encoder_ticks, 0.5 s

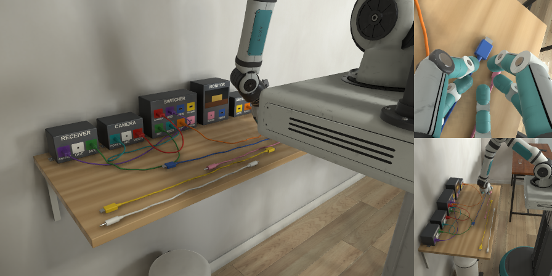R joints 12 49 116 96 -45 88, 476 -266 968, -4 -70 -71, -93 28 -22, 26, tips 0 -21 147, 20 -6 147, 13 17 147, -12 17 147, -20 -7 147. Torso joints 862. Base. Camera -161 588 1336, 71 -59 -38, -63 -77 1
2183,2611,3366,3143,1541,3047,26,0,-21,147,20,-6,147,13,17,147,-12,17,147,-20,-7,147,862,0,0,2048

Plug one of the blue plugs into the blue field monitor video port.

2227,2642,3329,3121,1547,3031,27,0,-21,147,21,-6,147,13,17,147,-13,18,147,-20,-7,147,862,0,0,2048
